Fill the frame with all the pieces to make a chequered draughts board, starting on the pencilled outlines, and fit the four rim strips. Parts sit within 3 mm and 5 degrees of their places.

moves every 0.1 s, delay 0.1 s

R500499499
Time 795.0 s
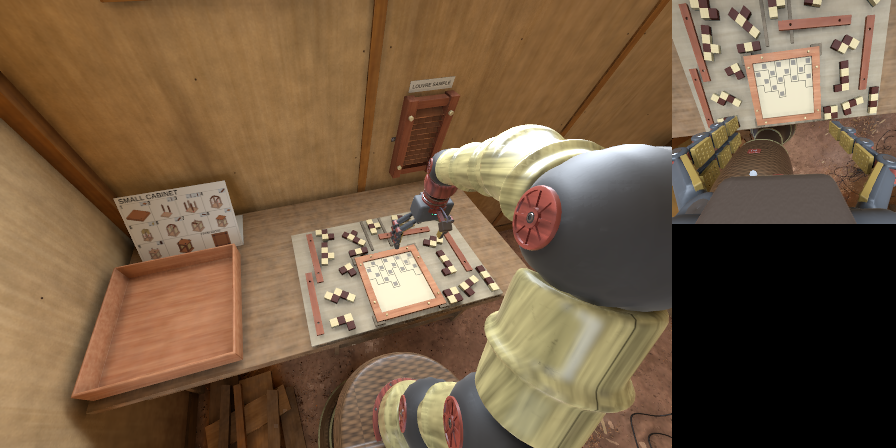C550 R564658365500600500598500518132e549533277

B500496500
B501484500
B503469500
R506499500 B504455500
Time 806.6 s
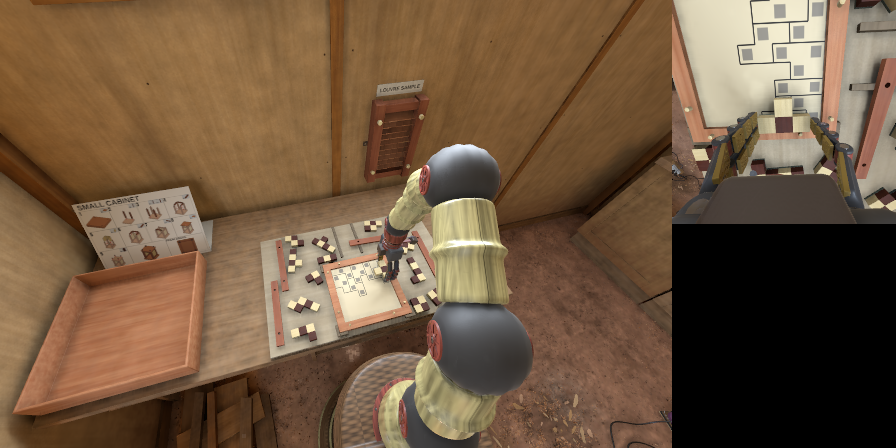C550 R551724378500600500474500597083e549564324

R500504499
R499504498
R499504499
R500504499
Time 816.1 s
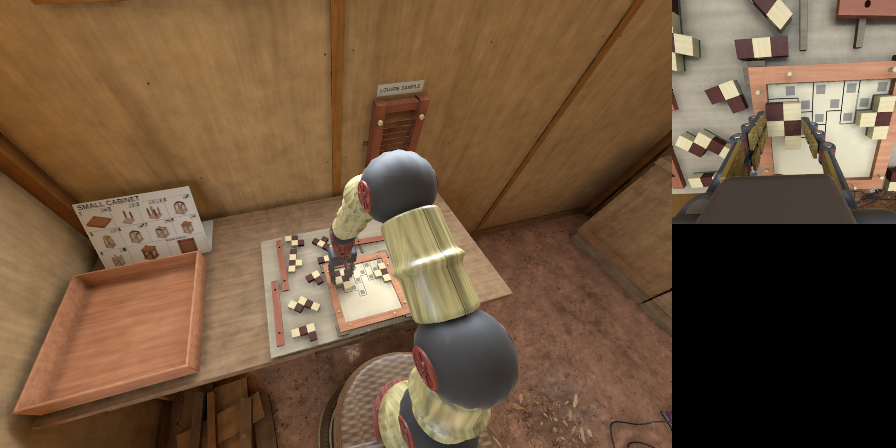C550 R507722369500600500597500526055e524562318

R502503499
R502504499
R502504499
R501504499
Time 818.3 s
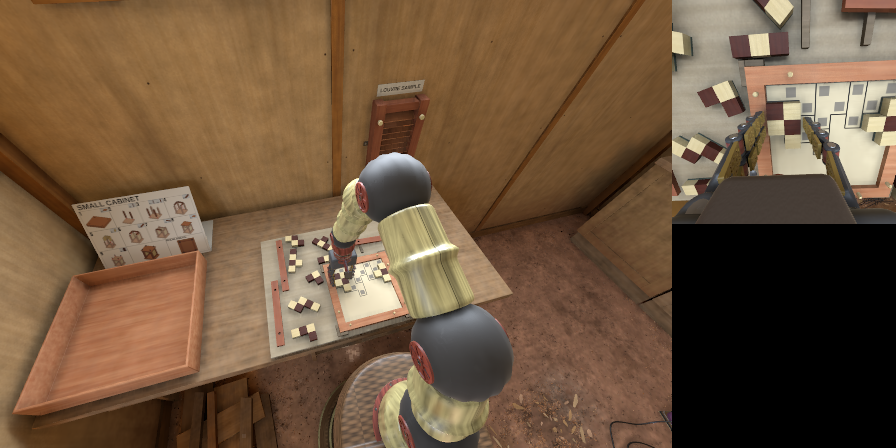C550 R507725369500600500597500525062e524564319

R494484487500511500500
R490490477500518500505
R484494468500527500500
R480497460500535500500
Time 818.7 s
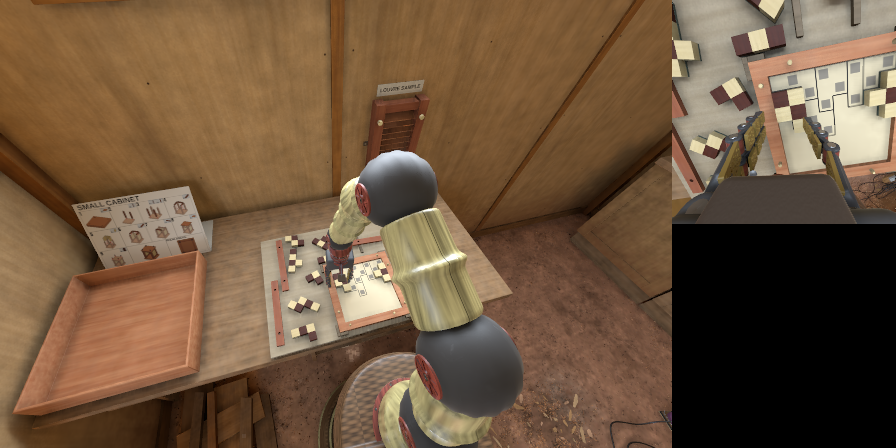C550 R503721361500600501600500501062e522559313

R477499455499540500500e482493484
R475498453499542501500
R475498452500542501500
R476499451500542500500
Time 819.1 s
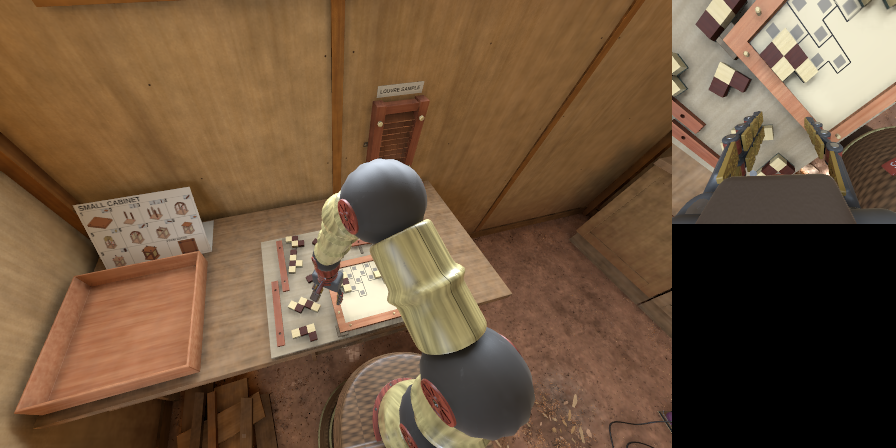C550 R492722342500600501584500446067e515557304

R477499453499541501500
R477500457499539501500
R482502464499532501500
R486504473499525501500
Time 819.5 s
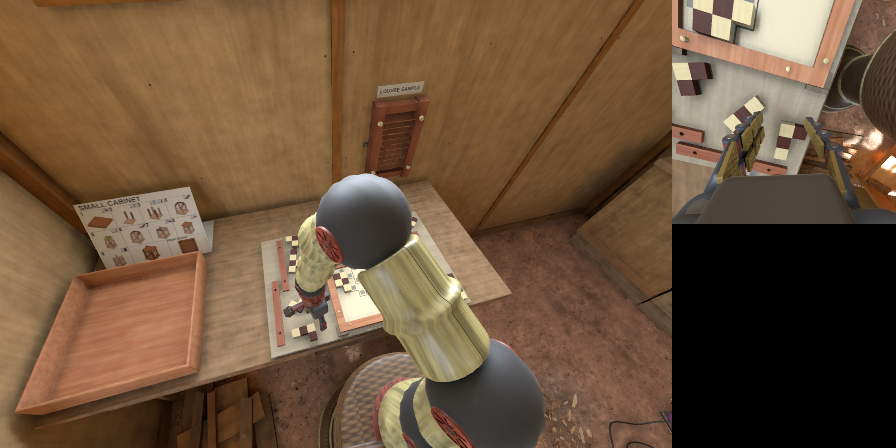C550 R483722325501600501545501410067e509555296

R492505483499515501500
R497505491499508501500
R500503497
R501501499
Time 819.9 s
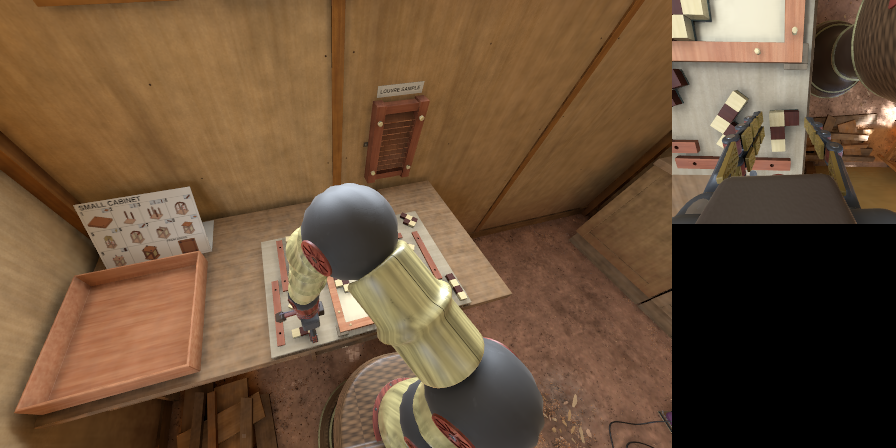C550 R481725320500600500530500405067e506557295

hold
hold
hold
R500501499
R500504499
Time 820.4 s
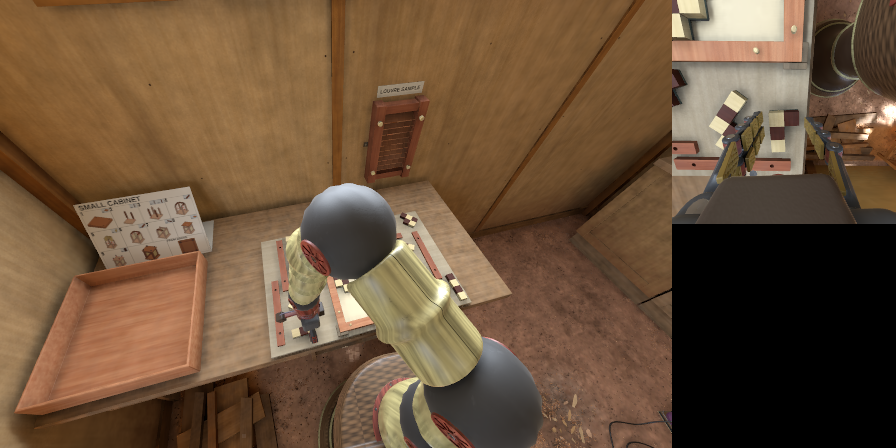C550 R481725320500600500531500405067e506557295

R500507499
R501509499
R501509499
R501507499
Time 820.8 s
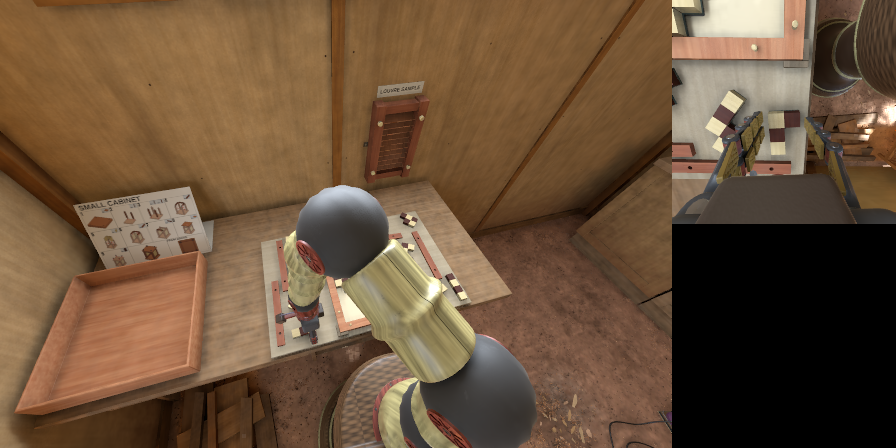C550 R480729320500600500531500405067e503560297

R501504500
R501503499501500500479
hold
R501499499500500500500
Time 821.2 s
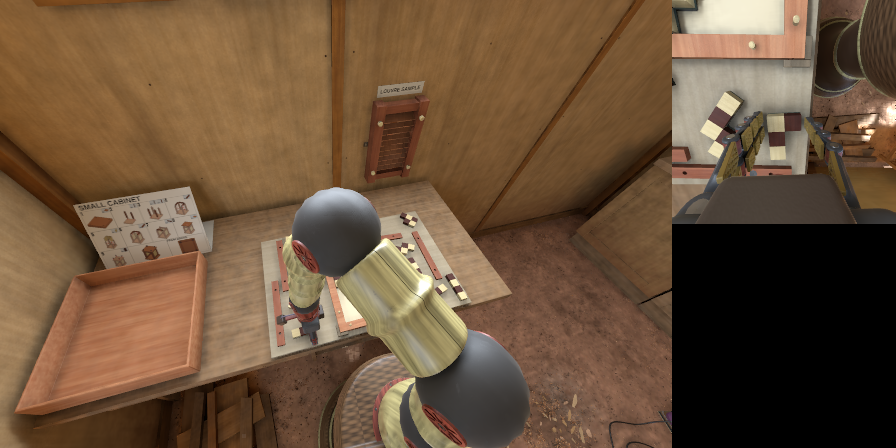C550 R480731320500600500531500405067e502562298

hold
hold
hold
hold
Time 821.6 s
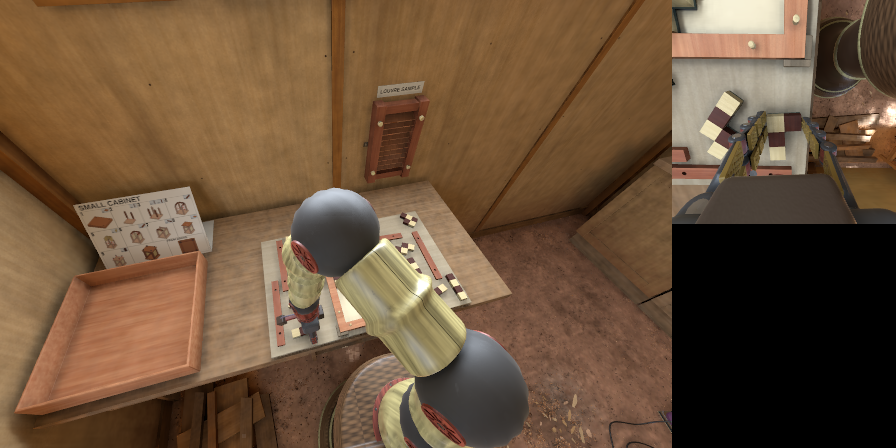C550 R480731320500600500531500405055e502562298

hold
hold
R501496499
R501492499
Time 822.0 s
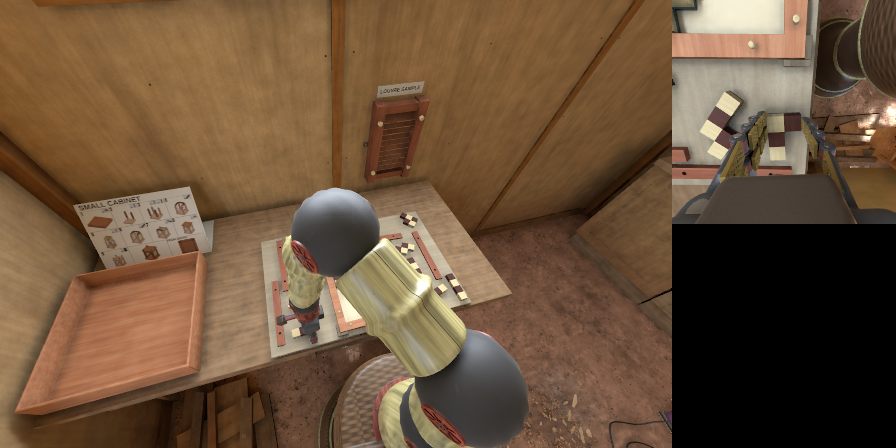C550 R480731320500600500531500405055e502561298

R501485500
R502478501
R505474506
R509475511
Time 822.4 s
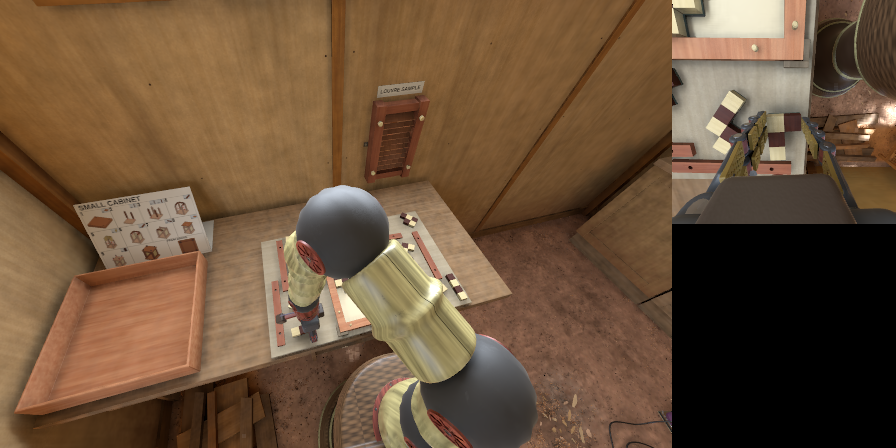C550 R481725321500600500531501405055e507556294

R515482523500501500500
R520489535
R526496544500501499500
R529498550
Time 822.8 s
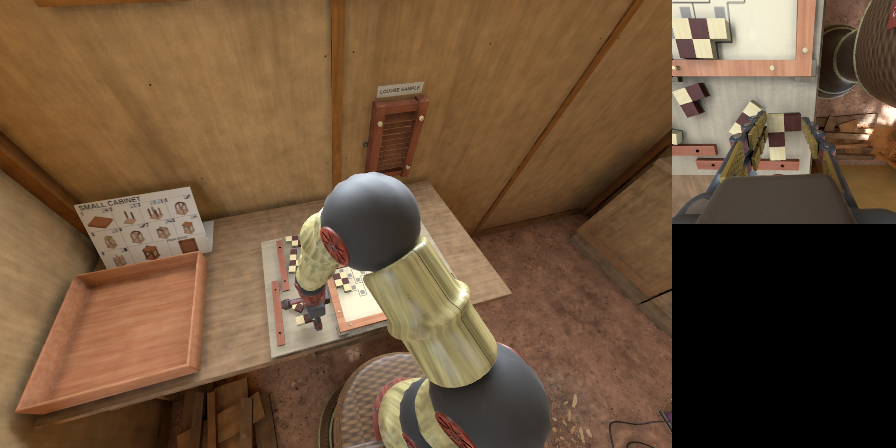C550 R487719332499600500530500405055e514554299

R532499552501502499500
R533498552
R533499552501501500500
R532499552501501500500
